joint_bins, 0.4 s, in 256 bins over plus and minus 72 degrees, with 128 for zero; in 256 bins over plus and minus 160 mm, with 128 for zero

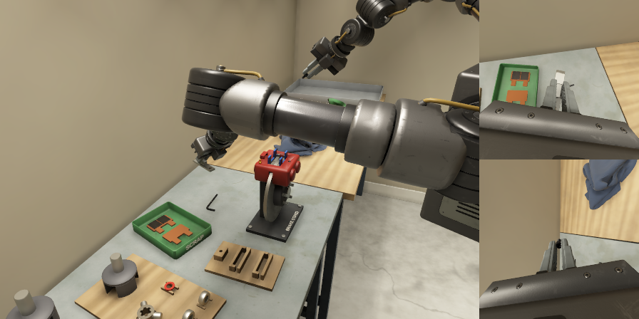R joints 130 25 -126 106 -50 -17 -132, 675 -196 411, 75 5 -66, -57 -47 -67, 11. L joints 98 28 -114 84 -44 -25 -40, 741 222 216, 67 -4 -74, -4 -100 1, 11. Torso joints 793. Base. Camera -22 751 687, 66 -59 -46, -68 -74 -3

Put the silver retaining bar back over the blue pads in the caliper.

128 128 128 128 128 128 128 0 139 113 138 138 91 124 170 0 128 128 128 128
